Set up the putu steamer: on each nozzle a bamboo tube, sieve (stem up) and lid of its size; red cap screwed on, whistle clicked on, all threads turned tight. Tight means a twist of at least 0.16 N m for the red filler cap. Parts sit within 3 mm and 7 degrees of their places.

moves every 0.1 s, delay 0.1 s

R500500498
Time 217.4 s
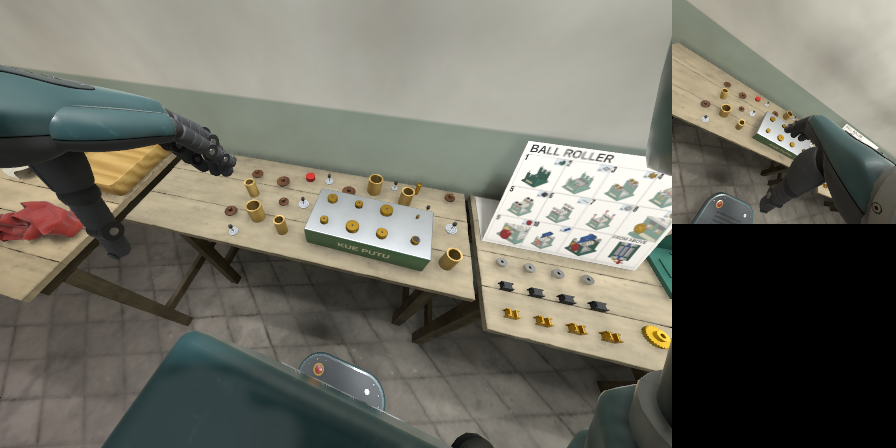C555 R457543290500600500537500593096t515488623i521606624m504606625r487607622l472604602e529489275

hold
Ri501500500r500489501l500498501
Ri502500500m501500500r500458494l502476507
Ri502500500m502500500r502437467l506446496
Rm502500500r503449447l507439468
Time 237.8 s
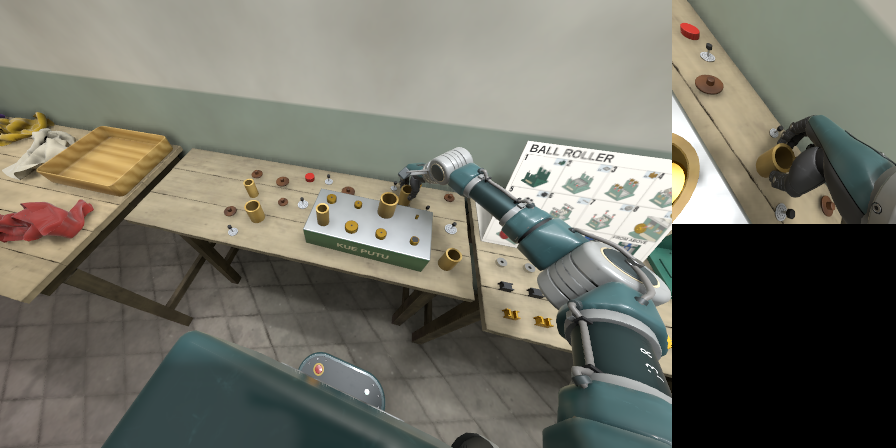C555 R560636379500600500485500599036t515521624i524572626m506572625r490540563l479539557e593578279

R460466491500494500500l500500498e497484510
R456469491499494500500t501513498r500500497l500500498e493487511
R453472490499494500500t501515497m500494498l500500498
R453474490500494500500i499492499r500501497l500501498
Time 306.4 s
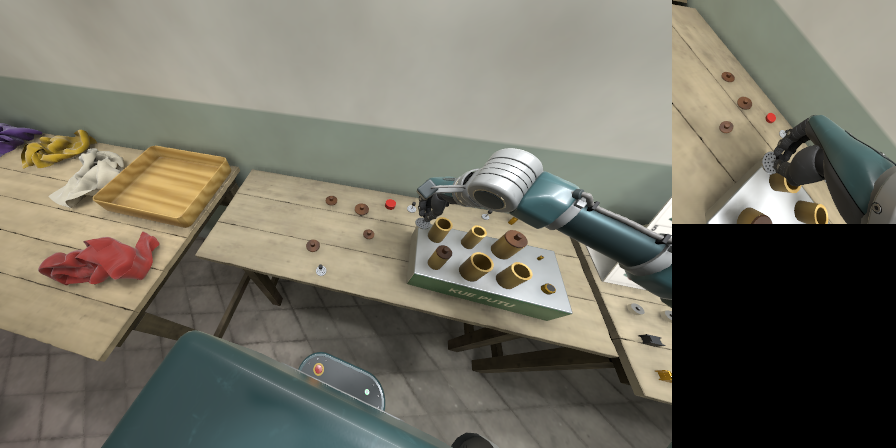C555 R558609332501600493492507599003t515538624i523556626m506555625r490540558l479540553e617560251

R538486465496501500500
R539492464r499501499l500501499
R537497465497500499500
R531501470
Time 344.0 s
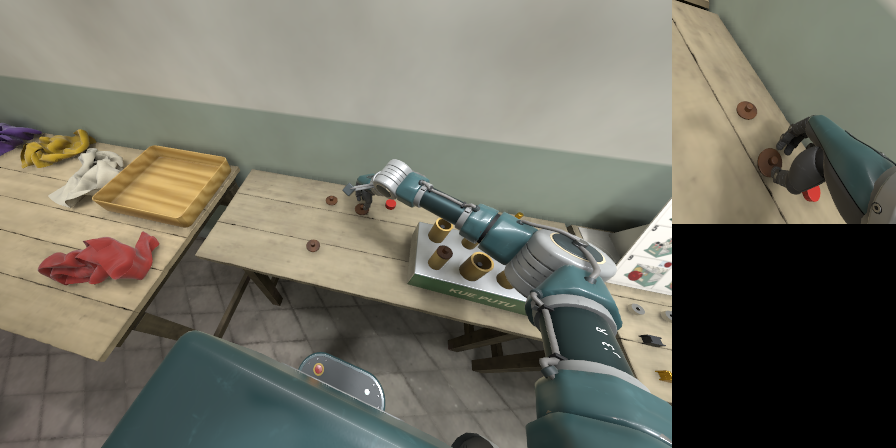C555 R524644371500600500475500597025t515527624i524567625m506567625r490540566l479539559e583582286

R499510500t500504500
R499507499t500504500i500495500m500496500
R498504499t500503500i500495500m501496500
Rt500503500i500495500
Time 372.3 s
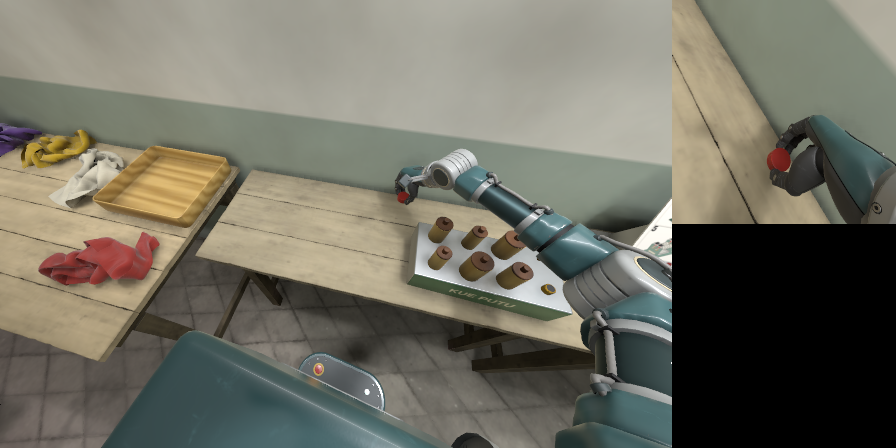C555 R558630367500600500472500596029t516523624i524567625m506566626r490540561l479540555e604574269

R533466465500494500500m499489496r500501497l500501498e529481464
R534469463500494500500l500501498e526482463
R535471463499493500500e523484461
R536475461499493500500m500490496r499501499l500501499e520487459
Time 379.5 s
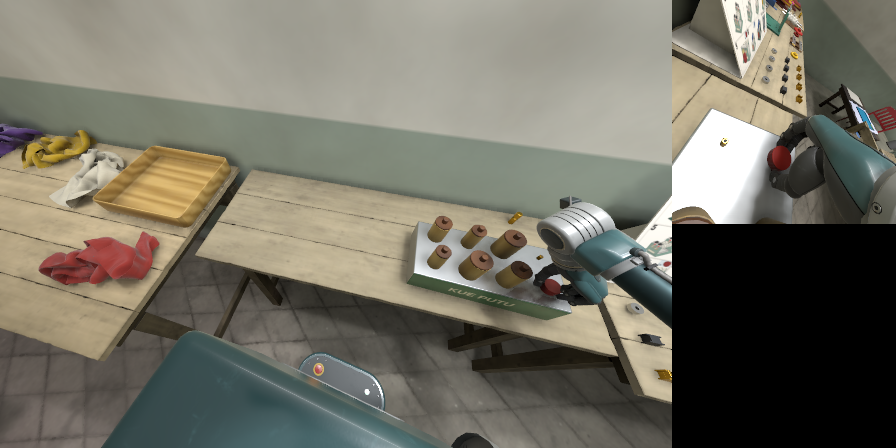C555 R627630294500600499587500450035t515520624i524570625m506570625r490543556l478542551e620571227

R499499499500491500500i499503500r500498507l500498504
R499498500500477500500l501498506
R499498500501462500500r500500503
R498498500501452500500r500500502l501499504
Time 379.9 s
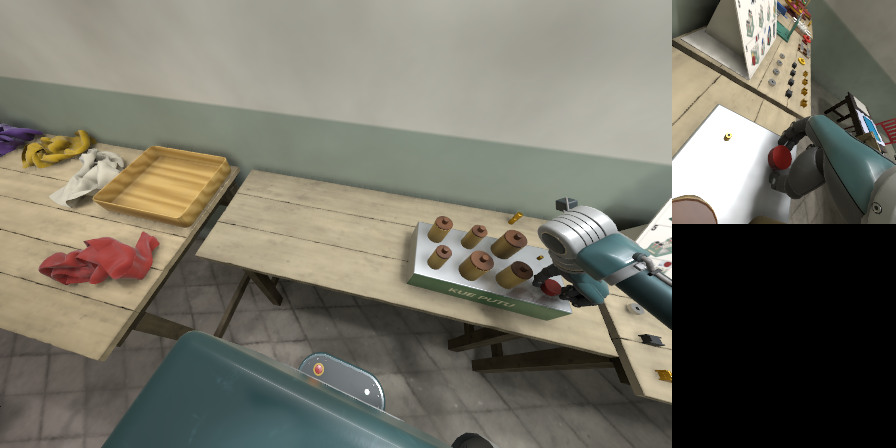C555 R627630294500600499593500463041t515519624i523575625m506574625r490541563l478540556e621570224

R498498499501448499500r500500502
R498498499501446499500l500500501
R499498500501446500500r500499501
R499498500501446500500r500499501
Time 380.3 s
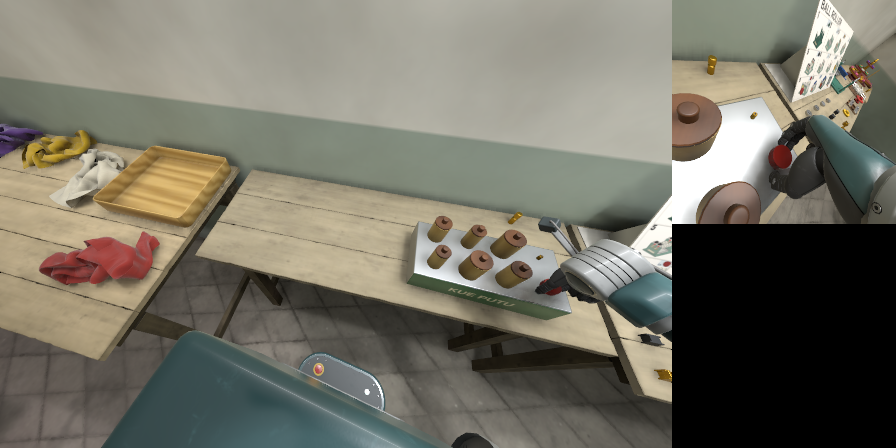C555 R626630294500600499594500533041t515519624i523575625m506574625r490541565l479539559e621562207

R500499499501451500500
R500499499501457500500
R499498500501462500500
R499498500501465500500
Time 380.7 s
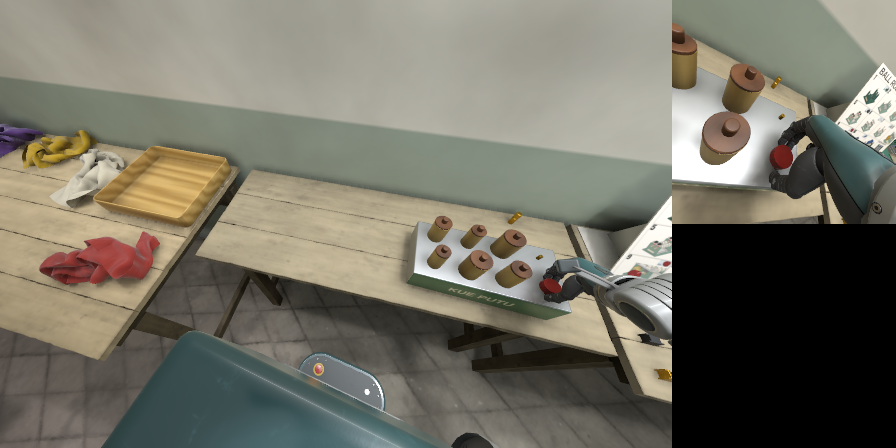C555 R626630294500600498551501586041t515519624i523575625m506575625r490540566l479539559e619555195

R500499500501467500500
R500499500501468500500
R500499500501468500500
R499499500501466500500
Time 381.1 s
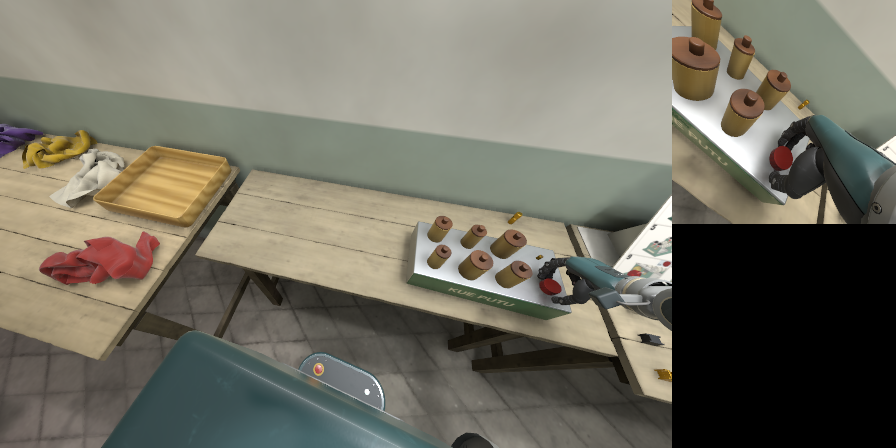C555 R627630294500600499506501600041t515519624i523575625m506575625r490540566l479539559e618554194

R498499500501465500500
R497498500501465500500t500503501i500497500m500496500
R497498500501468500500t500504501i500495500m500495500
R498499500500474500500t500504500m500495500e504507518
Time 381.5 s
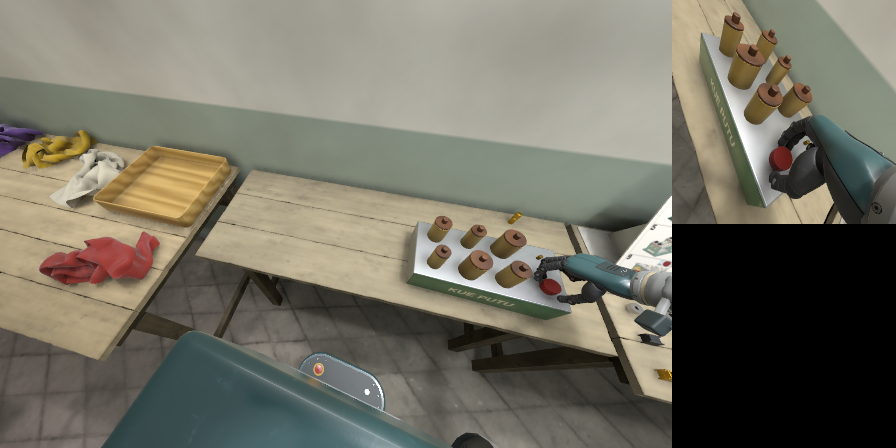C555 R627629294500600500459500591040t515520624i523574625m506574625r490540566l479539559e619557199

R499499500500485500500t500505500i500495500m500495500
R499499499t500505500i500495500m500501500
Rt499500500m500501500
R498500499500503499500t500503499i500499500m500498499
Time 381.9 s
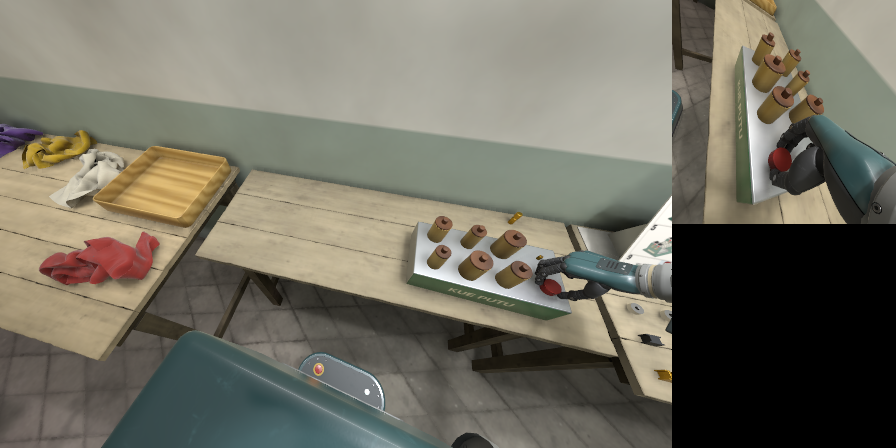C555 R627629294499600500438500578031t515523625i523568625m506570626r490540566l479539559e620559203

R499500500500512499500t501511497i500495498m500493498r500500498l500501499
R499500499500522500500t502517496i499493498m500490497r500500497l501500497
R499500498499530500500l501500497
R499500498499534500500t502516496r500500497l501501497
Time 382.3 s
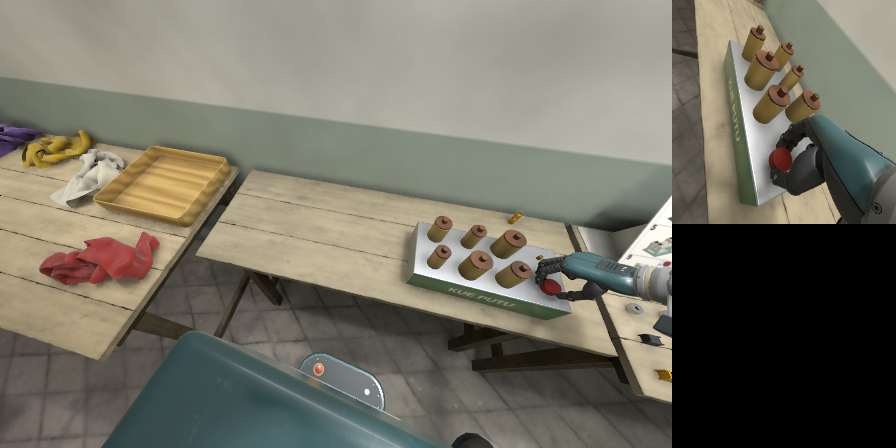C555 R627630294500600500456500590029t515525624i524567625m507569625r490540564l479539557e619557198

R499500499500536500500t502517496i499491498m499490497r500500497l501500497
R499500499500535500500t503519494i499490497m499489496r500500497l500500498
R498500498500533500500t503520494m499488496r500500497l500500498
R498500498499532500500r500500497l500500498
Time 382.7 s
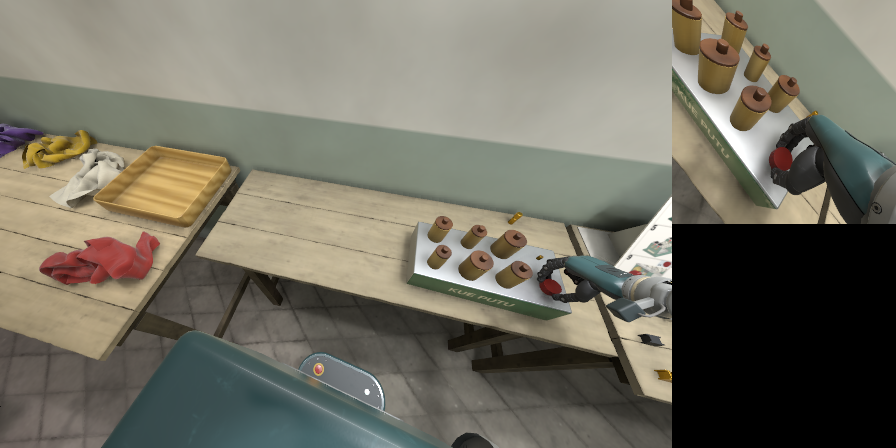C555 R627630294500600500503500600028t515526624i524568625m506570625r490540560l479539554e618554194

R498500499499533500500i498489497l500501498
R498500499499535500500r500501498
R498500499500537499500
R498500499499543499500
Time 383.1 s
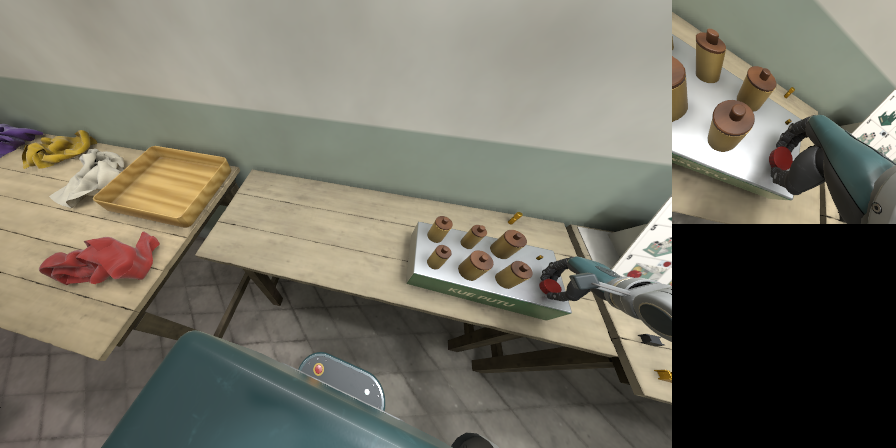C555 R626630294499600500543501590028t515526624i524568625m506570625r491540558l479540552e618555194

R498500498499550500500r499501499l500501499
R498500499499554500500e507519538
R498500498499556500500
R498500498498556500500t501519495r500502499
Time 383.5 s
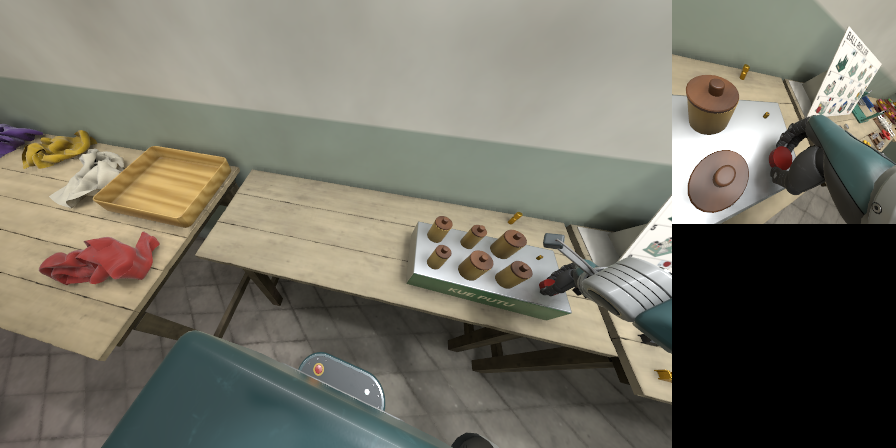C555 R626630295500600501590500544028t516526624i524568625m505569625r490541557l478541551e620561204

R498500498498556501500
R498500498498549501500
R497500498498539500500e497511533
R497500498499526500500
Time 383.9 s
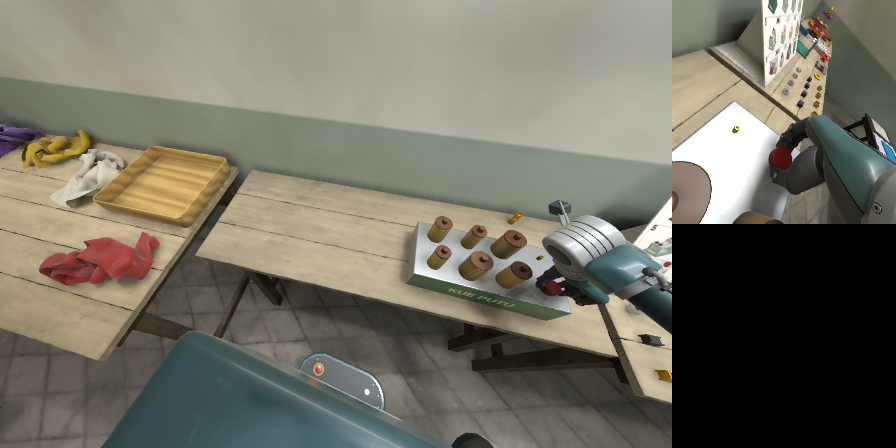C555 R627630294500600501596500470028t516526624i524568625m505569625r490543556l478541551e621569222

R497500498499516500500t500518495i498490497m501491497
R497500498499506501500t500508498i499495499m500496499
R497500498499498501500t500499500i500501500m499500500
R497500498499485501500i500501500m499501500
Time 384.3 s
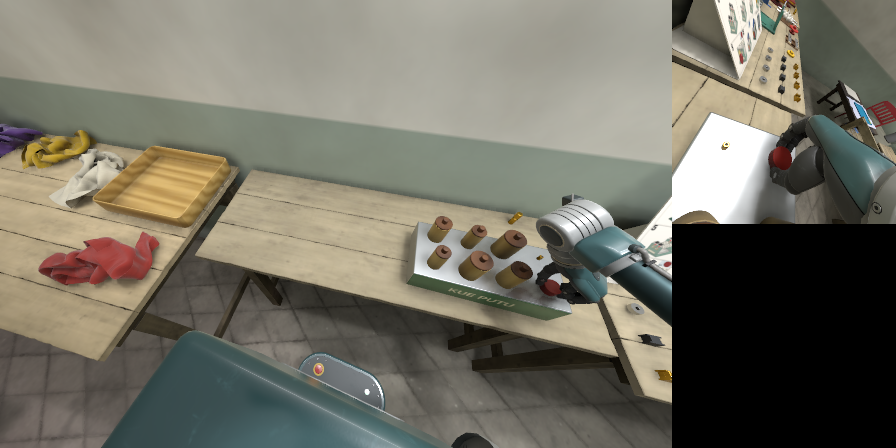C555 R627630294501600500585500447029t517525624i524568625m506569625r490543556l478541551e620571228

R498500498500472500500t500498500i500502500m500502500
R498500499500459500500t499498500i500502500m500502500
R499499499500451500500t499496500i500503500m500504500
R499499499500447500500t499496500i499504500m500503500r500498504l500500503
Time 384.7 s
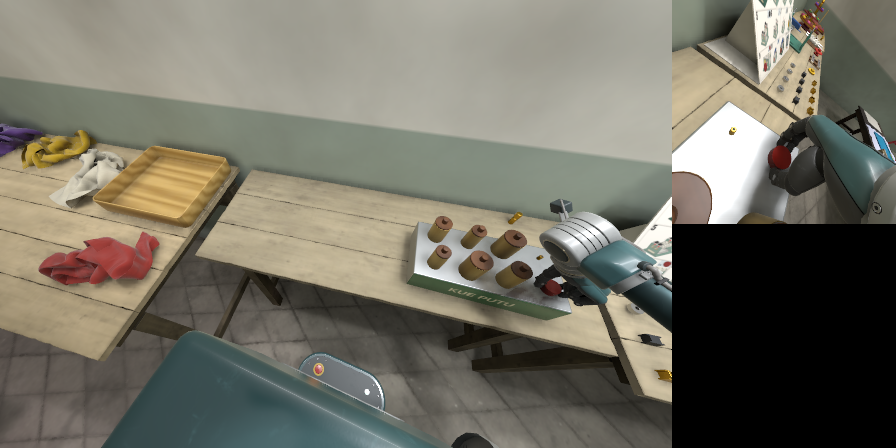C555 R627630294500600500598500479034t517523624i525572625m505571625r490543556l478541551e621568221

R499499499500446500500i499503500m501503500r500499503l500499503
R498499499501446500500t499498500r500498507l501498506
R498499499501446500500
R499498499501451500500r500500504l500500503
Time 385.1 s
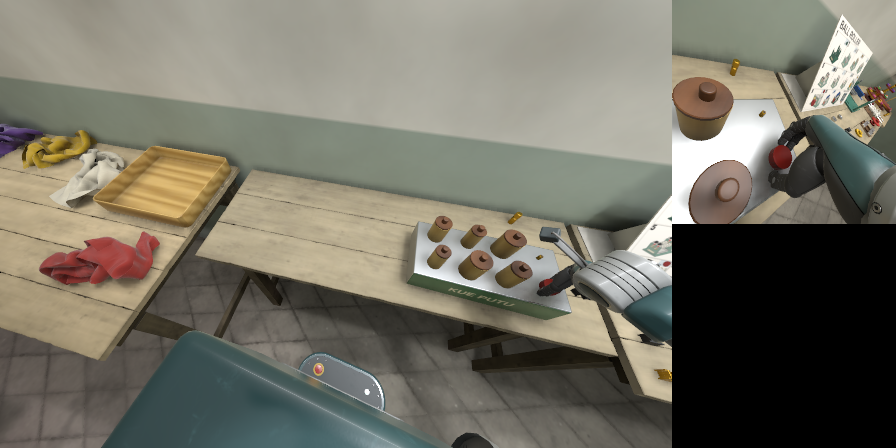C555 R626630294500600499586501552041t516519624i524575625m506575625r490541560l478540555e620560203

R500498500501458500500r500500502l500500502
R500498500501462500500r500500502l500500502
R500499500501465500500
R500499500501467500500
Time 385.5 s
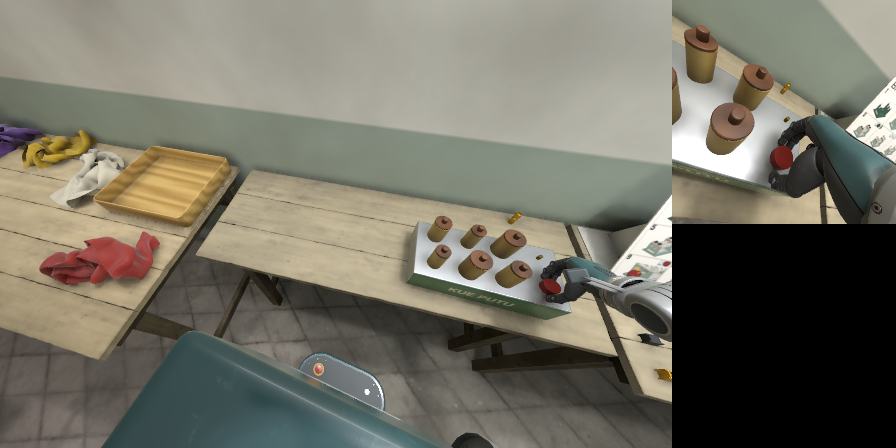C555 R626630294500600498538501592042t515519624i524575625m506575625r490541565l478539559e618555194

R499499500501468500500r500500501
R499499500501468500500
R499499500500466500500
R498499500500464500500
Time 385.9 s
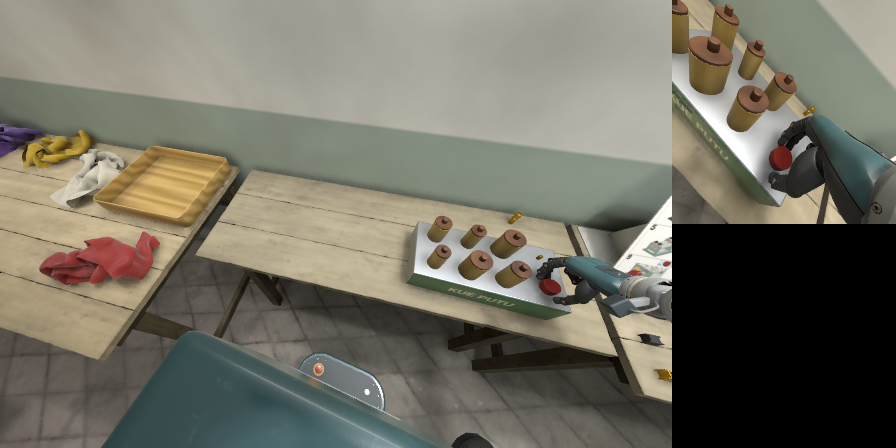C555 R627630294500600499487501599042t515519624i524575625m506575625r490541566l479539559e619556196

R497499500501465500500t500504500i500496500m500495500
R497499500501468500500t500505500i500495500
R498499499501475500500i500495500m500495500e504506517
R498499499500486500500t500504500i500495500m500495500
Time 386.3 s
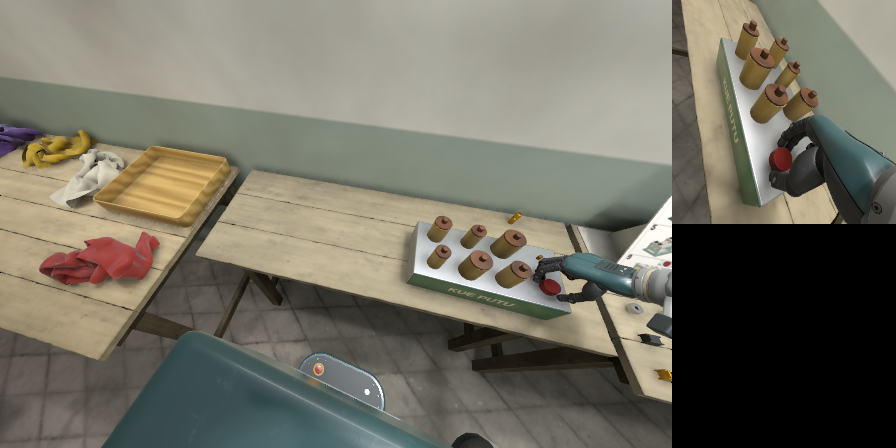C555 R627630294500600500448500585036t515521624i524572625m506572625r490541566l479539559e620559201

R499498500t499499500i500495500m500498500
Ri500495500m500500499
R499499499500504500500t500504499i500499500m500498499
R499499499500513500500t501514497i499496499m500494498r500500498l500500498
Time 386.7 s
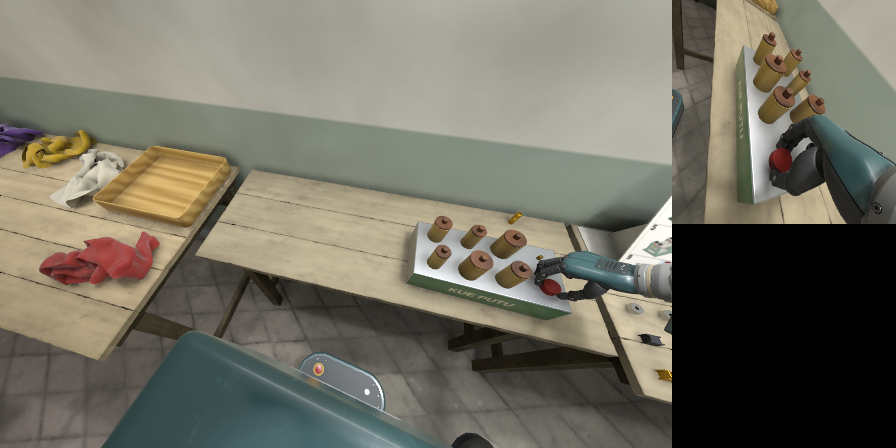C555 R626630294500600500438500578032t515521625i524567626m506570625r490541566l479539559e620559203

R499500498500523499500t501518496i499494498m500492498r500500497l501500497
R499500499500531499500t502516497
R499500499500535500500t502516496i499492498m500490497r500500497l501501497
R499500499500536500500t502517496i499491498m499489497r500500497
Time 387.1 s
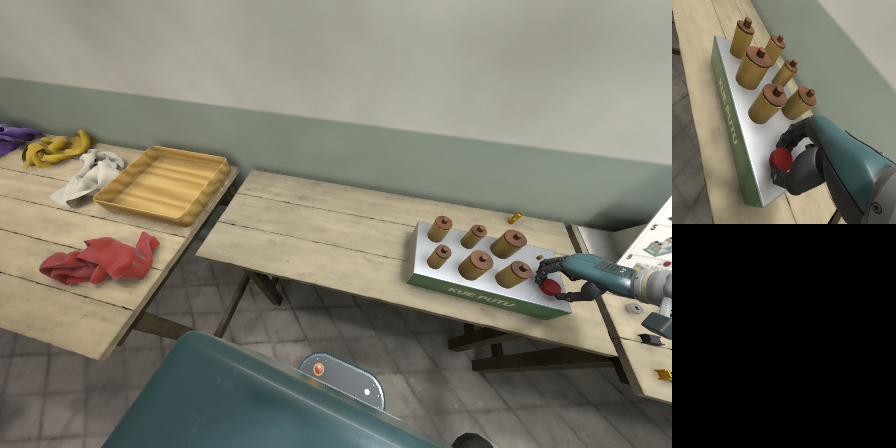C555 R627630294500600500468500595029t515525624i524568625m506569625r490541563l479539557e619556197

R499500499500534500500t502518495i499490497m499488496l500500498
R499500498499533500500t502520494i498489497r500500497l500500498
R499500498499532500500m500488496l500500498
R499500498499534500500r500501497l500501498
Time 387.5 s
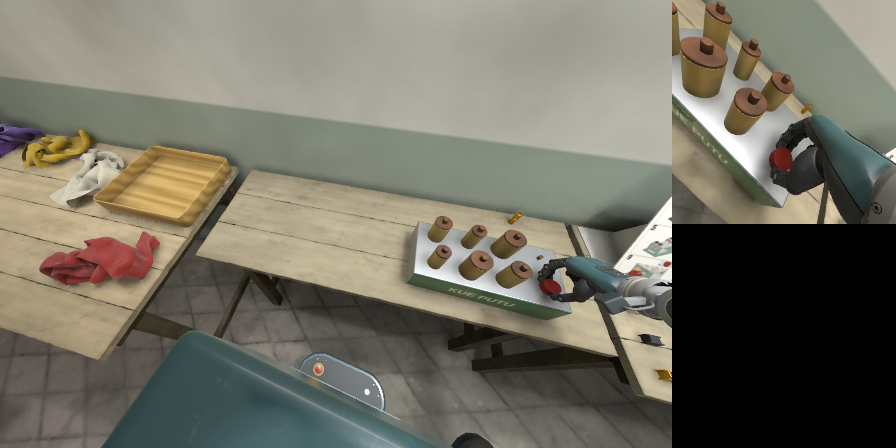C555 R627630294500600499516501599028t515526624i524568625m506569625r490541560l479540554e618554193

R499500498500536500500l500501498
R499500498500538500500
R498500498499543500500r499501498l500501499
R498500498499550500500
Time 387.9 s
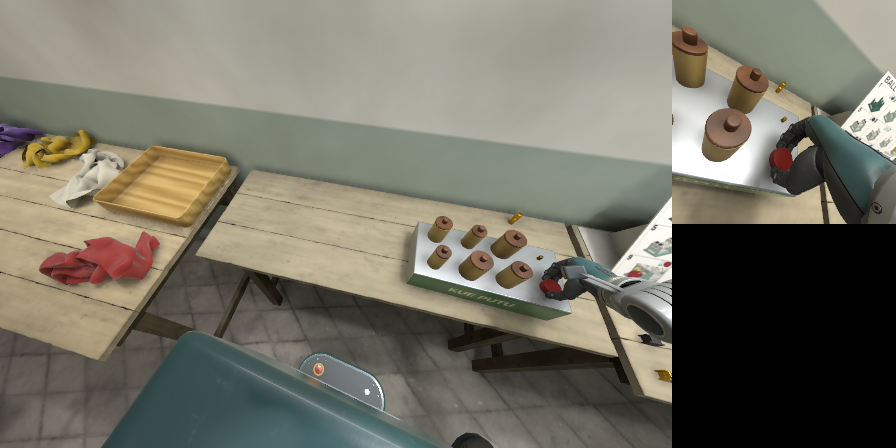C555 R627630294500600501562500579028t516526624i524568625m506569625r490541557l478541552e619557197

R498500498499555500500e507519539
R498500498498557500500
R498500498498556501500
R498500498498555501500
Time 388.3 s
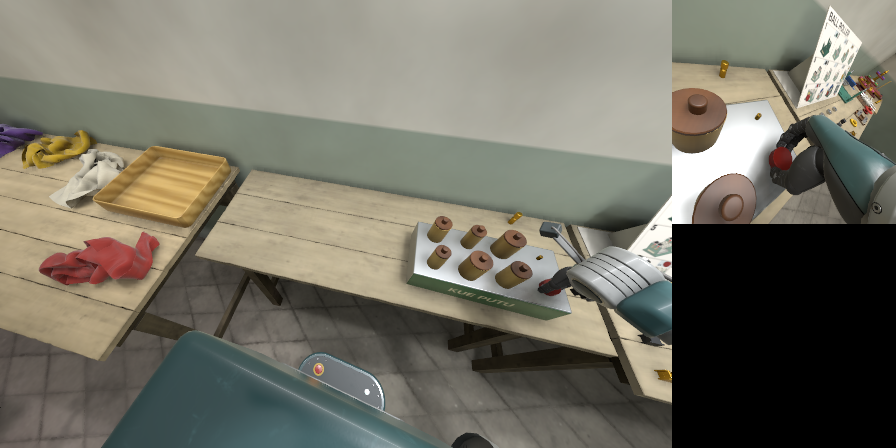C555 R627630295500600501599500514028t516526624i524568625m506569625r490542556l478542551e621565214

R498500497498548501500
R497500498498538500500
R497500498499525500500e497507521
R497500498499515501500t500517496i499491498m499490497r500501500
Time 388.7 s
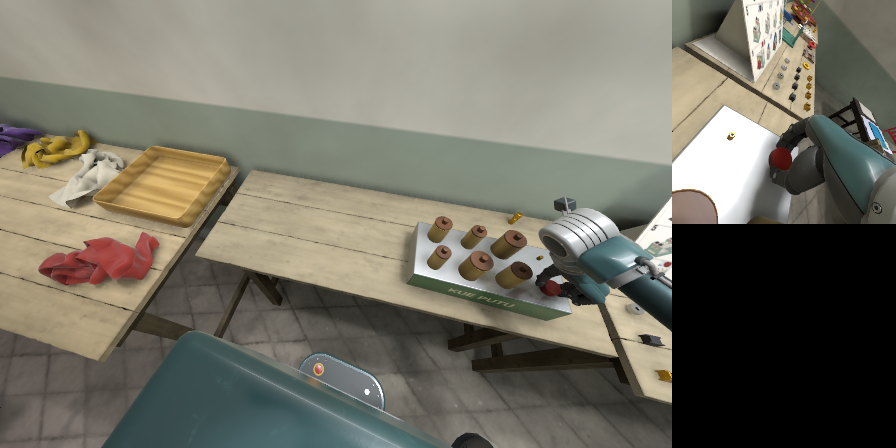C555 R627630294501600500591500458028t517526624i524568625m506569625r490542556l478542551e620570225

R497500498499505501500t500507499i500496499m500496499
R497500498499498501500t500499500i500501500m500501500r500499500
R497500498500496501500r500499500
R497500498500497501500t499499500i499502500m500502500
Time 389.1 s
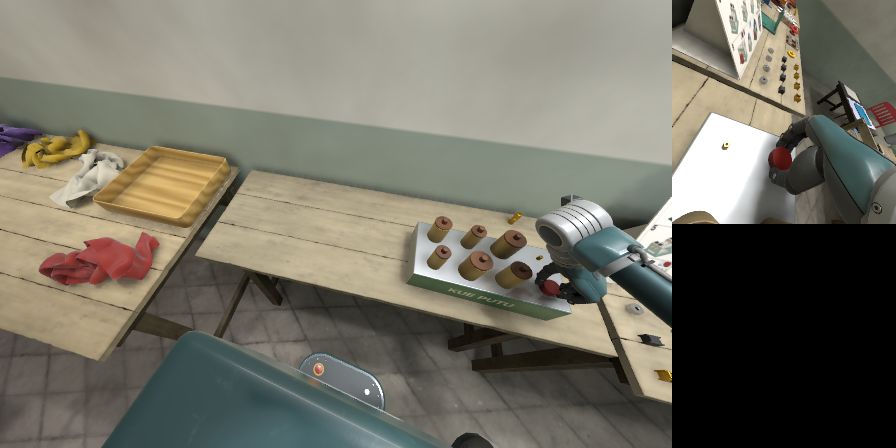C555 R627630294501600500586499448031t518524624i524569626m506570625r490542556l478542551e620571228

Rt499498500i499502500m500502500
Rt499496500i500504500m500504500
Rt499496500i500505500m500504500r500499502l500500503
Rt499497500i500503500r500499506l501498505
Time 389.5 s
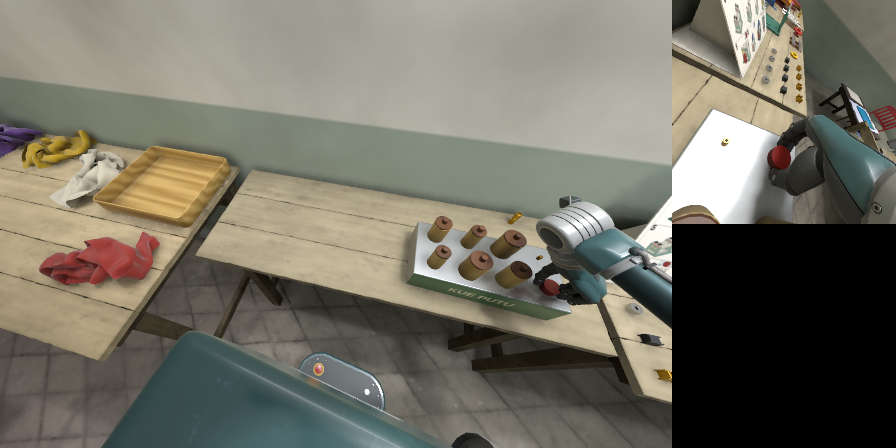C555 R627630294500600500587500450036t517522624i524572626m506572625r490542556l478542551e620571227

R499499500500499500500t499499500r500499505l500499503
R499499499500488500500t499499500l501498504
R499499499500473500500i500499500r500500502
R499499498500460499500r500500502l501499503
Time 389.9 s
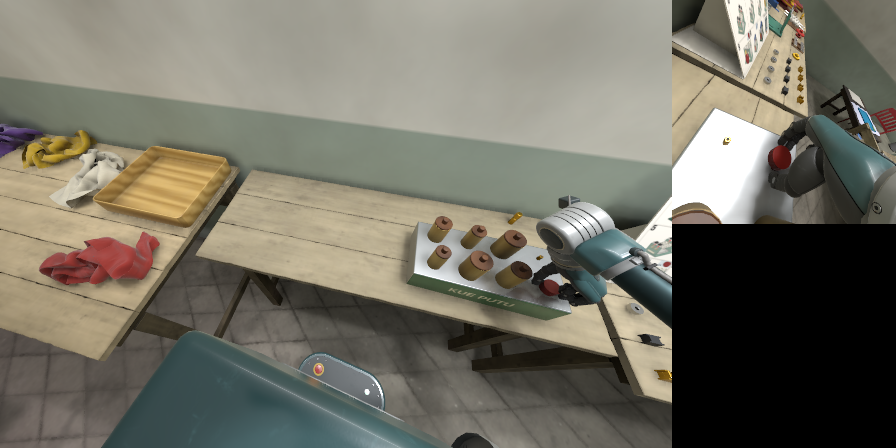C555 R627630294500600500592500460042t516519624i524575626m506575625r490540562l479540556e621569223

R499499499501451499500r500500502l500500502
R499499499501447500500r500500502l500500502
R499499499501446500500r500500502
R498499499501446500500r500500502
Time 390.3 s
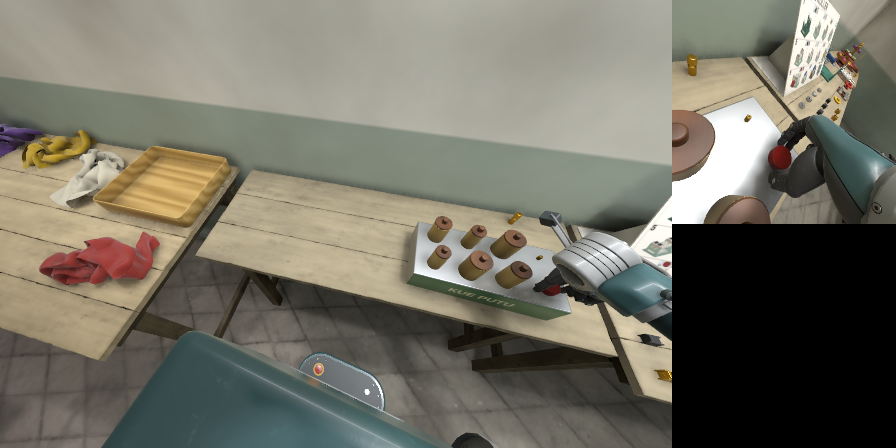C555 R627630294500600499598500518041t516519624i524575626m506575625r490540564l479539559e621564211

R498499500501447500500
R499499500501452500500
R500499500501459500500
R500498500501463500500
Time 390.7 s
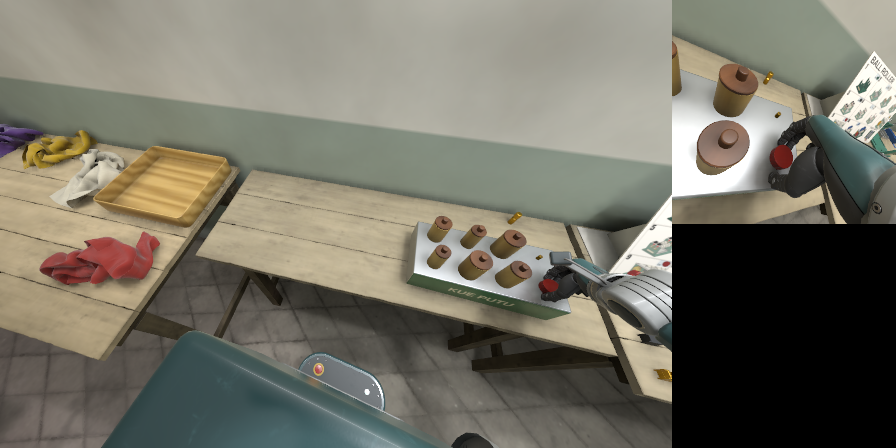C555 R626630294500600499554501584041t516519624i524575626m506575625r490540566l479539560e619555195

R500498500501465500500
R500498499501467500500
R499499500501468500500
R499499500501468500500
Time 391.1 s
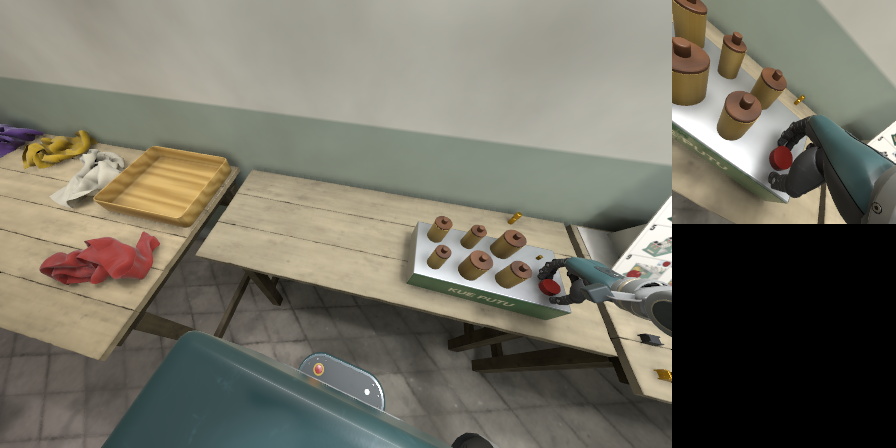C555 R627630294500600499509501600041t516519624i524575626m506575625r490540566l479539560e618554194

R498499500500466500500
R498499500500464500500
R498499501501465500500t499505500i500494500m500495500
R498499500501469500500
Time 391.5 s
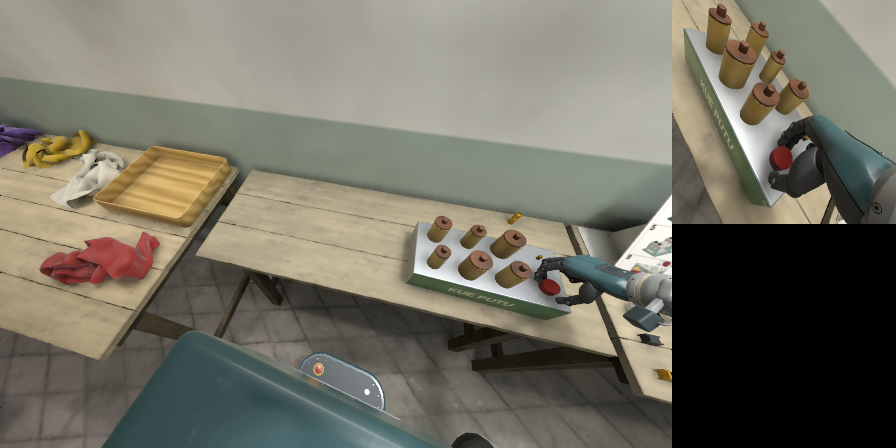C555 R627630294500600499468501595041t516519624i524575626m506575625r490540566l479539560e619557198

R498499499501476500500t500505500i500494500m500495500e504504516
Rt500505500i500493500m500495500
R499498500500496499500t500500499i500498500m500499500
Rt500508498i499495498m500497498r500500499l500500499
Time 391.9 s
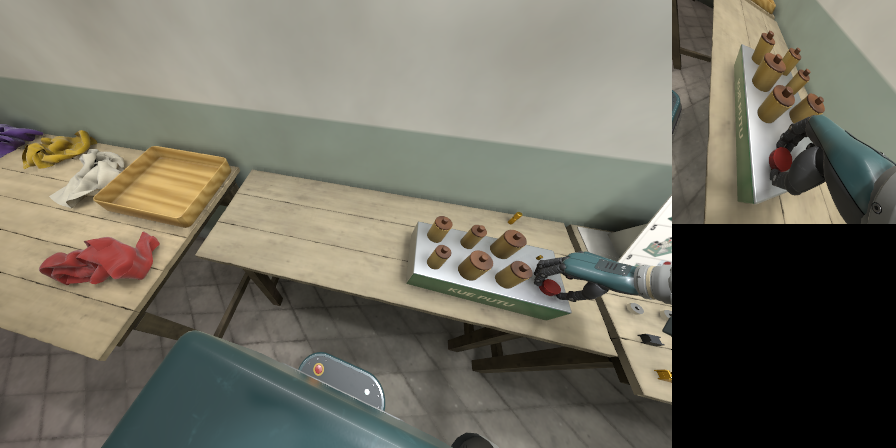C555 R627630294500600500438500579031t515523625i524568626m506569626r490540566l479539560e620559203

R498500499500504500500t501516496i499492497m500493497r500500497l500500497
R499500499500514500500t502522494i498489496m499490496l501500497
R499499499500524500500r500500497
R499499499499531500500i498489497r500500497l501501498
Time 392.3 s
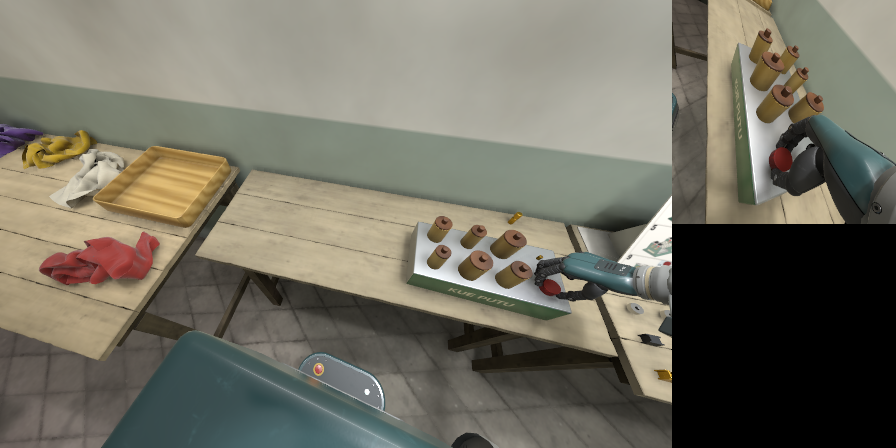C555 R626630294500600500448500585028t514525624i524567625m506569625r490540563l479539557e620557200

R499499499500534500500m500490497l501500498
R499499499500535500500r500500497l500500498
R499499498500534500500r500500497l500500498
R498499499500532500500
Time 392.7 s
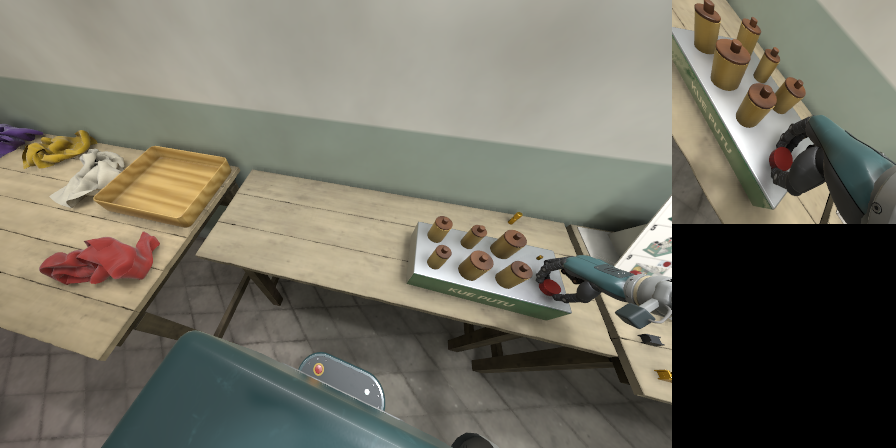C555 R627630294500600500487500599028t515525624i524568625m506569625r490540561l479540555e619555195

R498499499500532500500r500501497l500501498
R498500498499534500500
R498500498499536500500
R498500499499537500500r500501499l500501499
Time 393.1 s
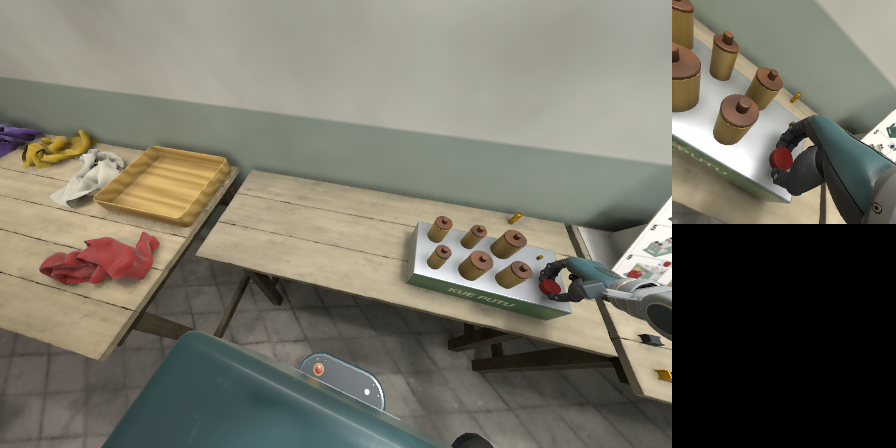C555 R626630294500600500539500592028t515526624i524568625m506569625r490541557l479541552e618555194

R499500499499543500500
R499500498499551500500
R498500498499555500500t502519495i498487497r499501499l500501499
R498500498499556500500
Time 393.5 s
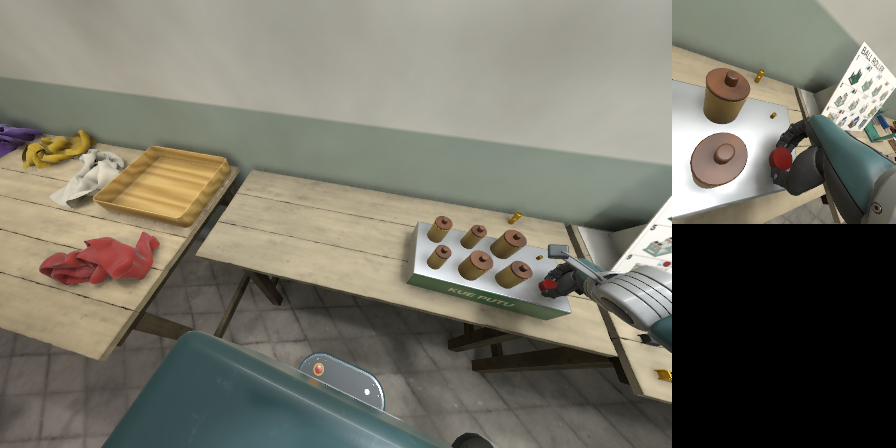C555 R627630295500600501586500551028t515526624i524568625m506569625r490542557l478541551e621561204

R498500498498556500500e503520550
R498500498498556501500
R498500498498548501500
R497500498498538501500
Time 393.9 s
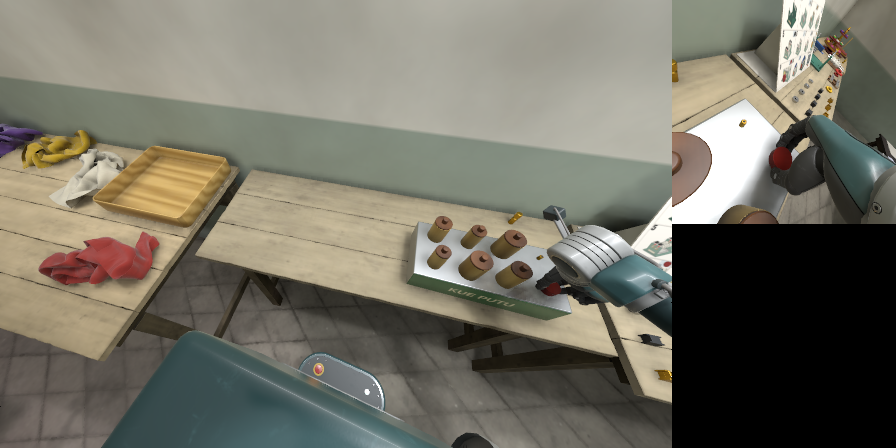C555 R627630294500600501597500476028t516525624i524568626m506569625r490542556l478542551e621568222

R497500498498525500500
R497500498498515500500t500517495i498490497m500492497r500501500
R497500498499505501500t500507499i499496499m500497499
R497500498499497501500t500499500i500501500m500501500r500499500
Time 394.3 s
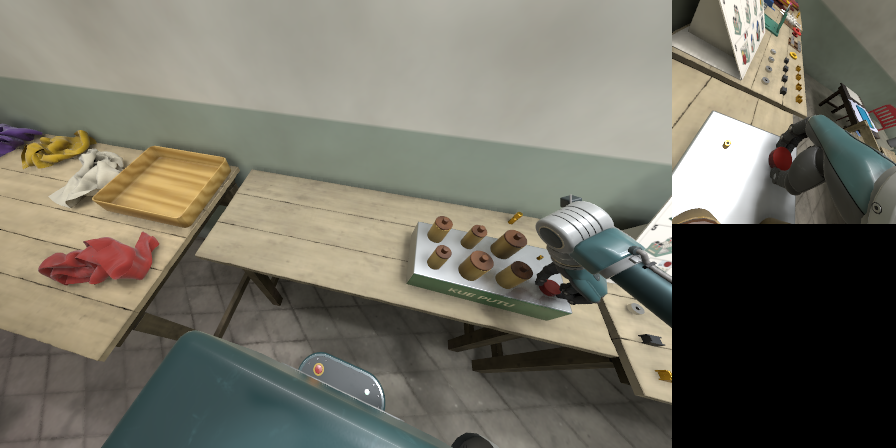C555 R627630294501600500585499447028t516525624i524568626m506568625r490543556l478542551e620571228

R497500498500484501500i500501500m500501500r500499500
R497500498500471500500t499498500i500501500m500502500
R498500498500458500500t499498500i500501500m500502500
R499499499500450500500t499496500i500504500m500505500l500500501
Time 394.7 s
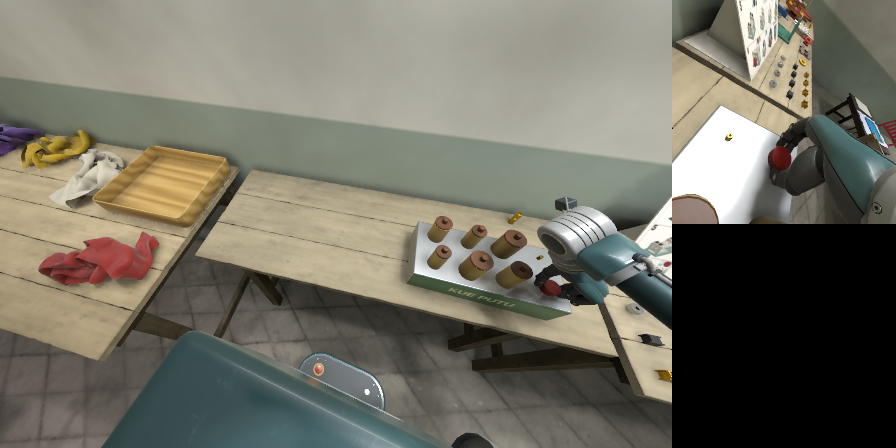C555 R627630294500600500596500472033t516523624i524571626m506571625r490542556l478542551e621568220

R499499499500447500500i500506499r500499504l500499501
R498499500500446500500l500498503
R498499500500446500500i500501500r500499507l501498506
R499499499501446500500t500499500l501499503
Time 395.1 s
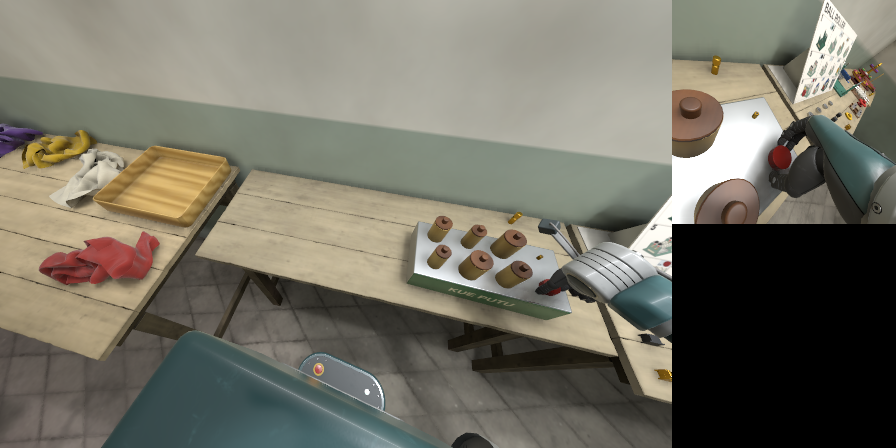C555 R626630294500600499589501545041t515520624i524576625m506575625r490541559l478541553e620560203

R499499499501452500500r500500504l501498503
R500498499501459500500r500500502l501499503
R500498500501463500500r500500502
R500498500501465500500r500500502
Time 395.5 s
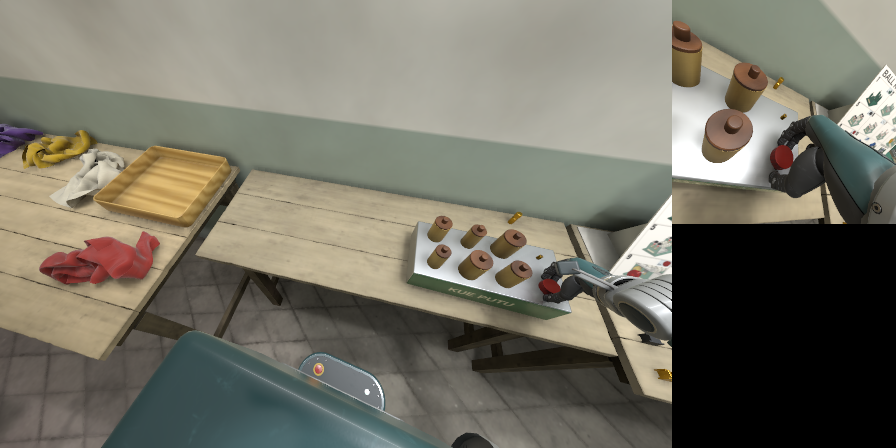C555 R626630294500600498549501587041t515519624i524575626m506575625r490540564l479539557e619555195

R500499500501467500500l500500501
R499499500501468500500l500500501
R499500499500468500500
R498499500500466500500
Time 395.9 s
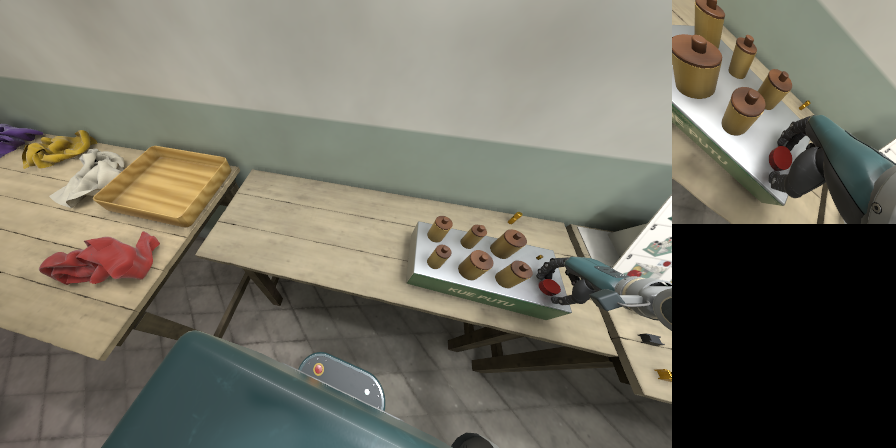C555 R627630294500600499504501600041t515519624i524575626m506575625r490540566l479539559e618555194

R498499500501464500500
R498498501501465500500t500505500i500494500m500495500
R498499500501468500500e505508520
R498499500501476500500i500494500m500495500
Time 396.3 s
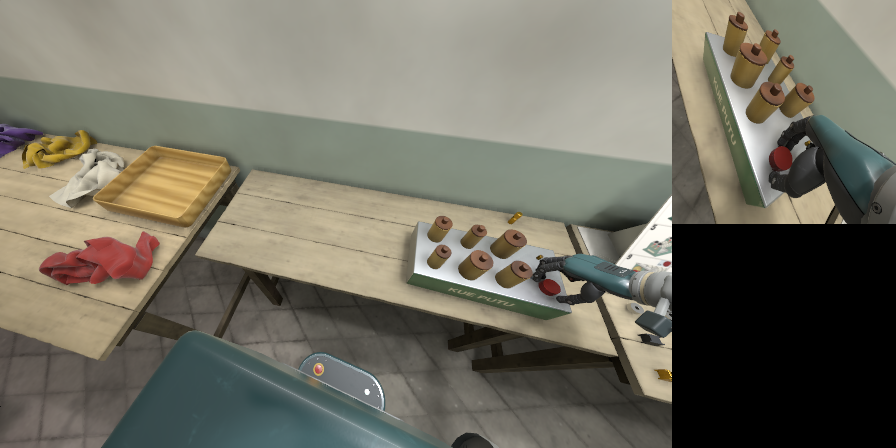C555 R627630294500600499457501590040t515520624i524574626m506574625r490540566l479539560e620558199

R498499499500488500500t500504500i500494500m500495500
Rt499499500i500494500m500495500
R498499499t500502499i499497499m500499499
R499499499500504500500t501511498i499495498m500496498r500500498l500500499
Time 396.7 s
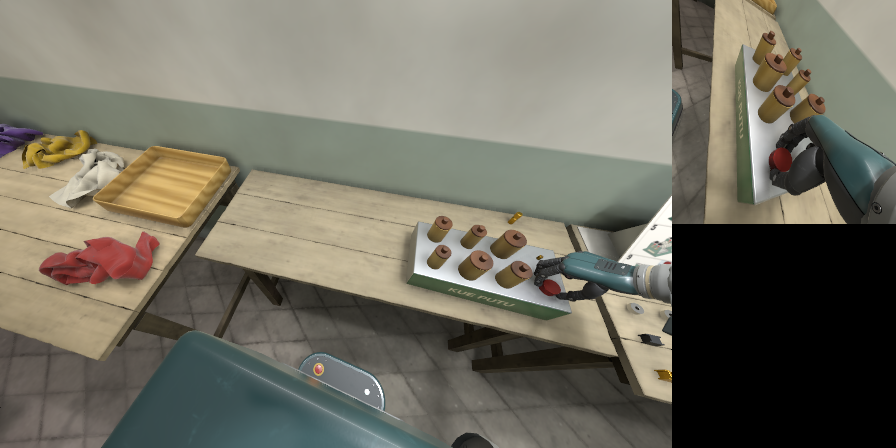C555 R626630294500600500438500579031t515522625i524567626m506569626r490540566l479539560e621559204

R500500499500514500500t502520495i498492497m500493497r500500497l501500497
R499499499500524499500t502517496i499493498
R499499499500531499500t501514497m500493498r500500497l501501497
R499499499500534500500t501514497i499492498r500500497l501500497
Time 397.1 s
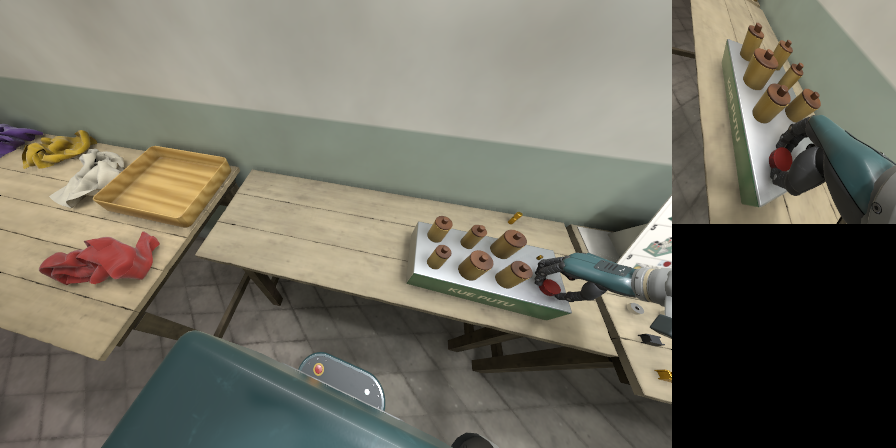C555 R626630294500600500458500591028t515525624i524567625m506569625r490540563l479539557e619557198

R499499498500535500500t502517495i498490497m500491497l500500498
R499500498500534500500t503519494i498489497m500489496r500500497l500500498
R499500499500532500500t503519495l500500498
R499499499499532500500r500501497l500501498
